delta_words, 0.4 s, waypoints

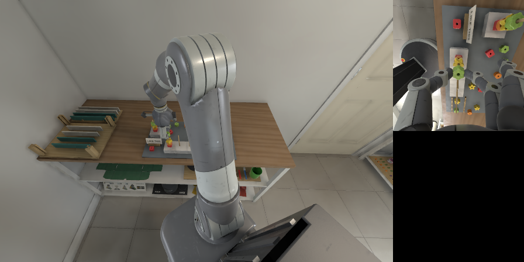R -164 621 528, 0 100 0, 3 0 100, 21, tips 0 -23 175, 30 96 176, 0 21 177, -30 108 171. Base. Head -33 49. Camera 788, 0 75 66, 100 0 0

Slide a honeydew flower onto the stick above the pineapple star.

R right 1 down 35 away 1 tipaway 0 close 15t500506498i500500500m500490497r500500500 B501500500 E500500
